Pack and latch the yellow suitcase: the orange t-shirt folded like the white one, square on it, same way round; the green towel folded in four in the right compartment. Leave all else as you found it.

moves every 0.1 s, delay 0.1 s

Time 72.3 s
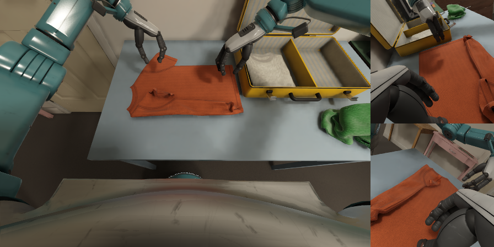C566 R541583340500598483400500498026t515526624i521568625m504568625e604530293 L472582353501594466404491474031t515476625i521430626m504431625e418552304 E501566

R500500501500502500500t500501500 L500500497500501500500t500504500i500496500m500495500
R501500503501505499500t500505499i500497499m500499500 L501500493501502500500t500506500i500493500m500493500
R501499504501508499500t500502500i500498500m500498500 L503500488501503499500e490503496
R501498505501511499500t500501500i500499500m500499500 L504500484502504498500i500497500
R502498507502513498500t500504500i500498500m500499500e507492494 L504500481502505498500
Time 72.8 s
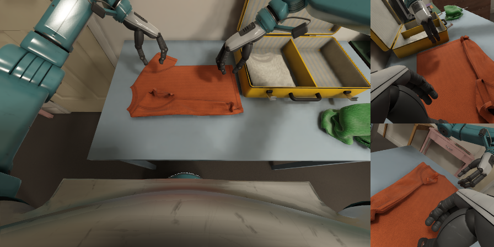C566 R541583341500599483400501504022t515529624i521566625m504567625e605530293 L472582351501594467403492476041t515481625i521424626m504425625e416553303 E501566

R503498507502515498500t500499500i500501500m500501500e507491494 L504501479502506498500
R502498507503515498500t500503500i500498500m500499500e507492494 L505501479502507498500
R502499507503515498500t500499500i500499500m500498500e507492493 L505500479502507498500
R503499508502516498500t500502500m500499500 L504500480502506498500
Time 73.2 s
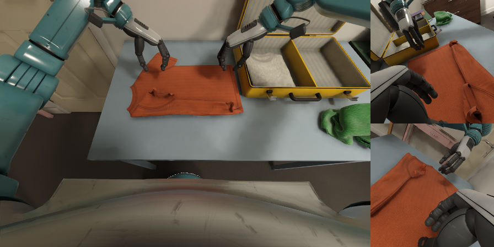C566 R542582344500599486403503524021t515530624i521565625m504566625e608527290 L474582342500595470401495484043t515482625i521424626m504424625e411556300 E501566

R502498508502516498500t500498500m500499500 L503500481502506498500
R502499507503515498500 L503501482501506498500
R502500507503515498500 L503501482501506498500
R503499507502516499500 L504502481501505499500
